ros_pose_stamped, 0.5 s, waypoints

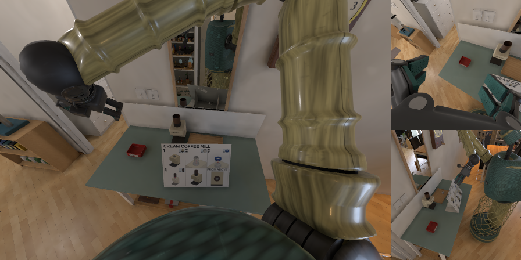R 577 143 1376, 65 19 -73, -19 -90 -40, 112. Base. Head -21 44. Camera 127 -30 1628, 67 -26 -70, -36 -93 0
pose: {position: {x: 0.5769, y: 0.1432, z: 1.3758}, orientation: {x: -0.916, y: 0.163, z: -0.329, w: 0.160}}
gripper: {position: 0.1119}
base: {forward: 0.0000, left: 0.0000, turn_left: 0.000}
head: {pan: -0.372, tilt: 0.772}

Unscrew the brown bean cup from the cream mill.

pose: {position: {x: 0.6492, y: 0.0682, z: 1.3088}, orientation: {x: -0.893, y: 0.320, z: -0.266, w: 0.169}}
gripper: {position: 0.0876}
base: {forward: 0.0004, left: 0.0000, turn_left: 0.000}
head: {pan: -0.370, tilt: 0.771}
